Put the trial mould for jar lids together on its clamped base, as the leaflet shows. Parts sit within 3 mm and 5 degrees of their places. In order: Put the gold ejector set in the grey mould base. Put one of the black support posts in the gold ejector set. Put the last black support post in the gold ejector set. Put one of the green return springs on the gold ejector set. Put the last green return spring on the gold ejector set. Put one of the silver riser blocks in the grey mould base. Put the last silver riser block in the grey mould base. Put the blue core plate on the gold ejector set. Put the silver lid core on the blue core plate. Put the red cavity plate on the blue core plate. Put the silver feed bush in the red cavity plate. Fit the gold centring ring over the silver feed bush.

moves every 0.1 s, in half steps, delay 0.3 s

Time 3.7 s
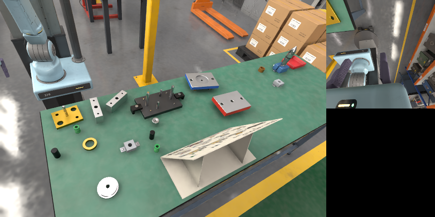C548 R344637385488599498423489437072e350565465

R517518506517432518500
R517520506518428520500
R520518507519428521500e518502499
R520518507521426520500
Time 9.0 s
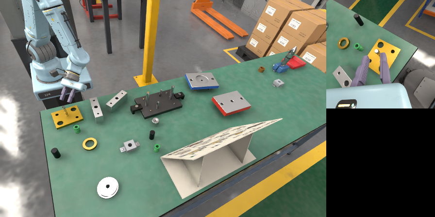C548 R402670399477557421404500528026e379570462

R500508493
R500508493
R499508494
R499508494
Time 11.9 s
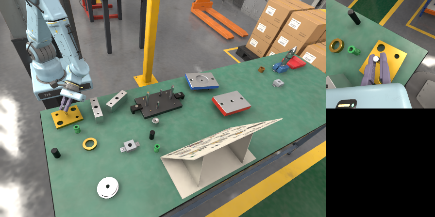C548 R402678392477557421404500528011e386575454

R565420541499470498500
R569424539499468498500
R574428540500466500500
R581438536498464501500
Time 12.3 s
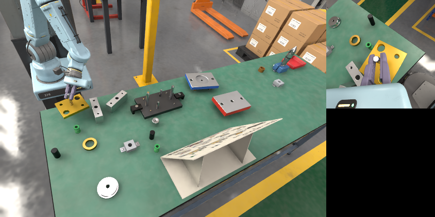C548 R411662397489558419401500513011e374568466

R588450537498462501500
R591464533500462500500
R591474531499462498500
R592486528499464498500
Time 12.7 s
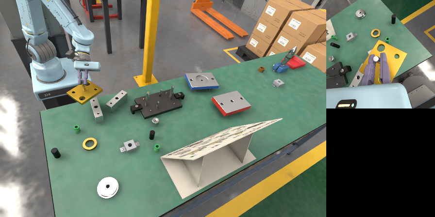C548 R427647406510558419401500488011e365565474

R598494527500462500500
R602498525500462500500
R604500524500462500500
R608500523500462500500
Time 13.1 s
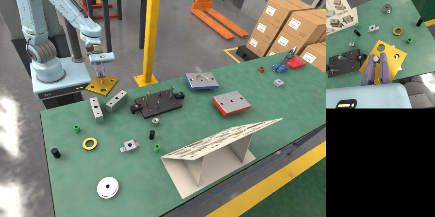C548 R447641413532557425408500461011e367565474

R610500522500464500500
R611498521500464500500
R609498518500466500500
R608500516502466499500
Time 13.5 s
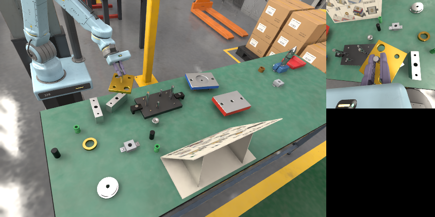C548 R469641418552557437423500437011e377568470

R609504518502466499500
R606512515499468498500
R599524512499470498500
R567546508500480500500
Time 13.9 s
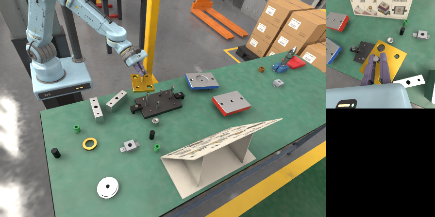C548 R494641423566558453442500419011e389574463

R535564505500488500500
R515568503
R504556500
R496536498
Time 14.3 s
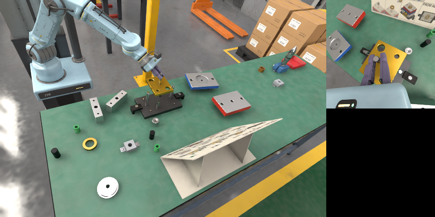C548 R514647425575557467460500409011e402584456

R496516500
R498500501
hold
hold
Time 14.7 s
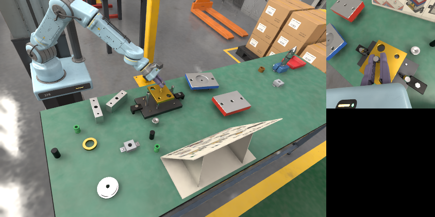C548 R516659426576557468462500408011e408588455

R497500499
R497504499501500497500
R498508501
R498508501499502498500
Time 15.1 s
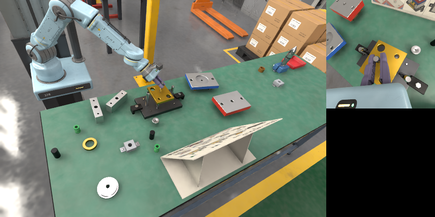C548 R516660426576557469462500408011e408588454

R499508503
R498508501500500500500
R497508499
R498508501
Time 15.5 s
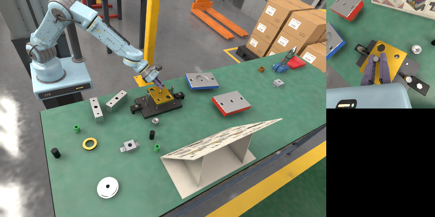C548 R516661426576556468461500408011e408589452

R500510500
R500510500
R500508500
R498508501
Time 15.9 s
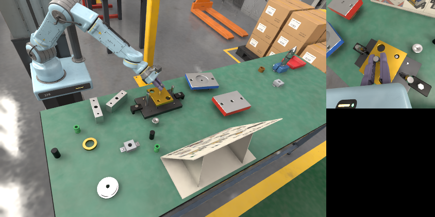C548 R515664426576557468461500408011e409590450

R498508501
R500508500
R500508500
R498508501
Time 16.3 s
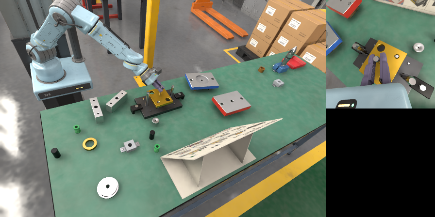C548 R515666426576557468461500408011e409592449

R498508501
R500510500
R500510500
R498508501
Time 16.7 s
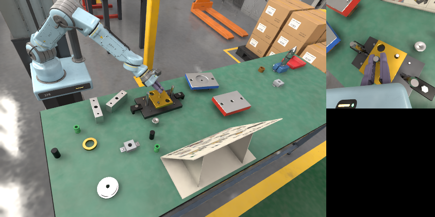C548 R515668426576557468461500408011e410593448

R498508501
R500508500
R500508500
R498508501
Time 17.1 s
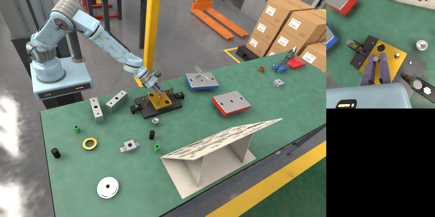C548 R515671426576557468461500408011e411594446

R498506501
R500506500
R500504500
R498504501
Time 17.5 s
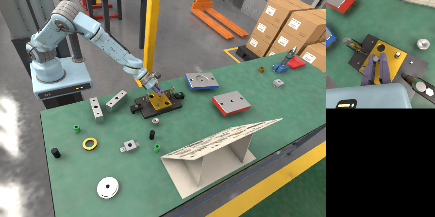C548 R515673426576557468461500408011e411596445

R498504501
hold
hold
R500504500500500500510
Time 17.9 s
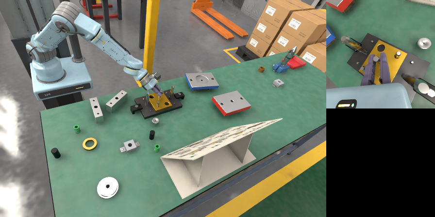C548 R515674426576557468461500408011e412596445

R498498501500500500506
R488486503
R474470503
R465458490501498502500
R463454473502494503508
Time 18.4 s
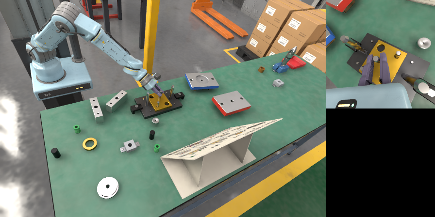C548 R515674426576557468461500408019e412596445

R470466439503492505500
R479484408504490507512
R485498393505490509500
R484502396503490510507
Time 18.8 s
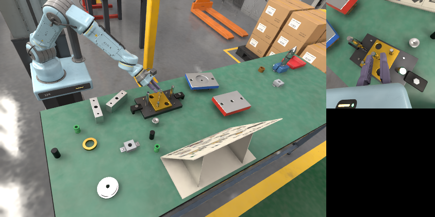C548 R509666424576558469463500407019e404589446

R485506393502490508500
R484510396502490508500
R482520393502492508500
R486528400502492508500
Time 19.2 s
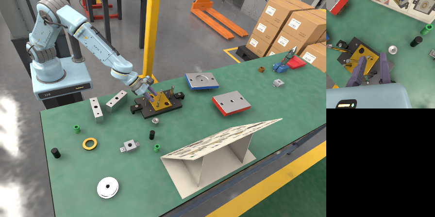C548 R505664402574563477470500405038e403590442

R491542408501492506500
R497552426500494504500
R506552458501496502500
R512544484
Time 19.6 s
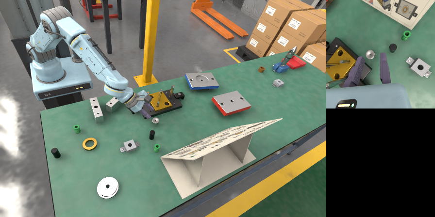C548 R501668380572568483476500403038e406598434

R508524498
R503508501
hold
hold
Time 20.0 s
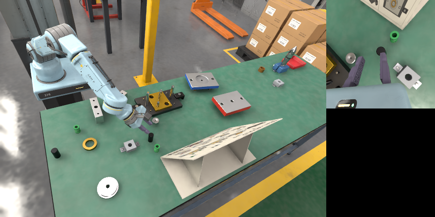C548 R502679369571569486480500402038e410609425

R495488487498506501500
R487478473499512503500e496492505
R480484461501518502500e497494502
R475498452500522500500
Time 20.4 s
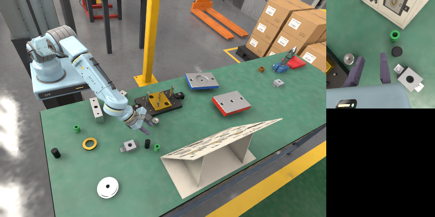C548 R502680369571569486480500402038e410610425

R480512461500518500500
R485518474500512500500
R491514484
hold
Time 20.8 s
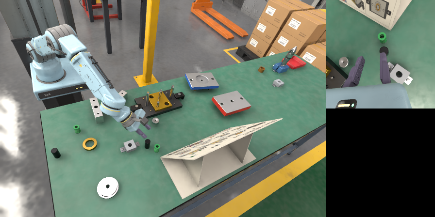C548 R498677361568570477468500405038e410609425

hold
hold
R502502499
R504506500
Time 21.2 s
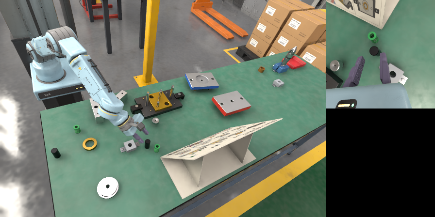C548 R496680358566570473463500407038e410610424

R506508499500502500500
R506508499
R507508500
R507508500
R507508500
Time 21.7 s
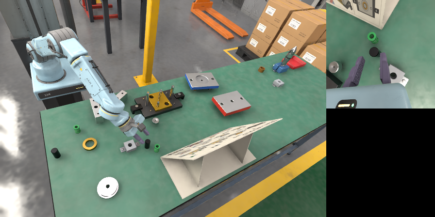C548 R497681358566570473462500408038e411611424

R506508499
R508508498
R508508498
R506508499
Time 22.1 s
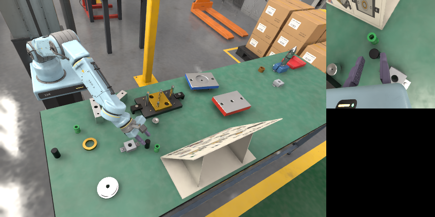C548 R499683357566570473462500408038e412613424

R506508499
R506508499500500500494
R506508499
R503506498
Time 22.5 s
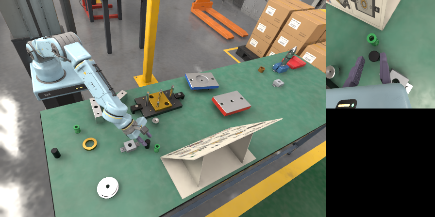C548 R500684357566570473462500408038e413615424

hold
hold
R500500500500500500480
hold
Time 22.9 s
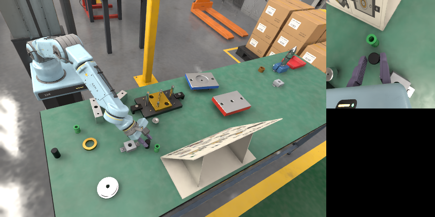C548 R501686357566570473462500408032e414617424

hold
hold
hold
hold
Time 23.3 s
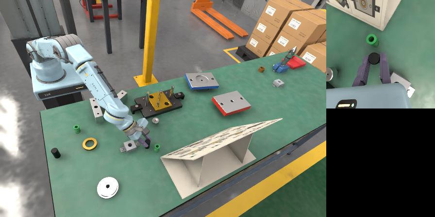C548 R501686357566570473462500408023e414617423

R506480503500496500500
R516460512500492500500
R535462533500480500500
R552476551500470500500
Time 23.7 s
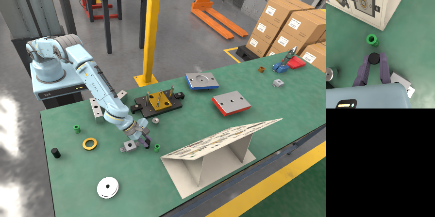C548 R501686357566570473462500407023e414617423

R561486562500464500500
R560484565500462500500
R556486569500462500500
R550488575502462499500
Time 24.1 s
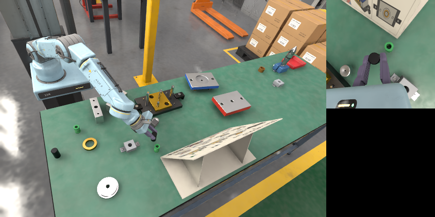C548 R510679365570570484478500402023e416618425

R544486581501460497500
R535486581499462498500
R529486587500462500500
R522486591500462500500
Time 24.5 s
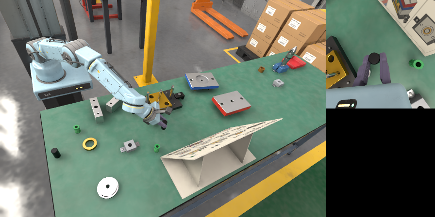C548 R521676381571570505507500400023e421624426

R513488592502462499500e506498510
R507486593502464499500e504492511
R502488591501464502500
R499492586501466502500
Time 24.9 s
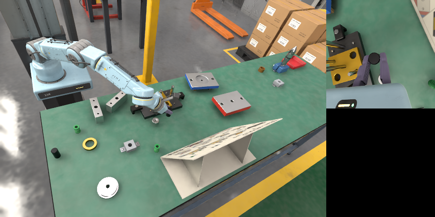C548 R527673400567570525535499406023e424626430

R498508561500476500500
R498520533500486500500
R498518513
hold
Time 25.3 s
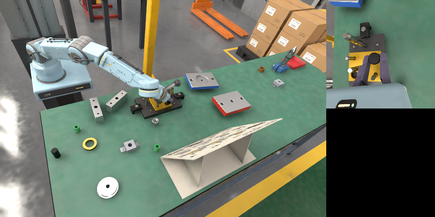C548 R528672419559570541558500418023e426624433

hold
hold
hold
R497502499
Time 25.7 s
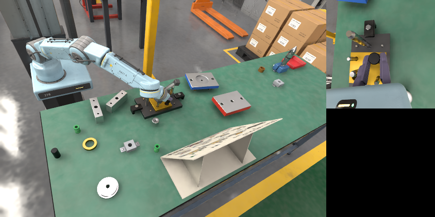C548 R528675421557570543561500421023e426624434

R497506499
R497508499
R497510499
R497510499
R498510501
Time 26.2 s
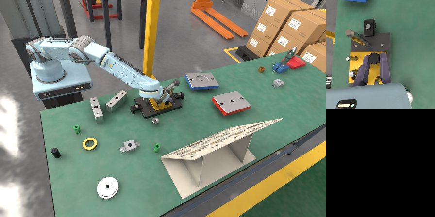C548 R527676421557570543561500421023e426624434

R500510500
R500508500
R500508500
R500510500
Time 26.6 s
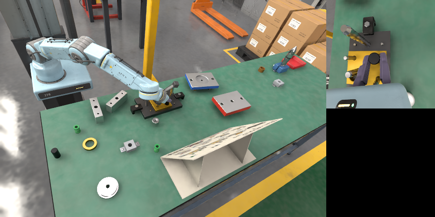C548 R527678421557570543561500421023e426624433

R500510500
R500508500
R500504500
R500506500
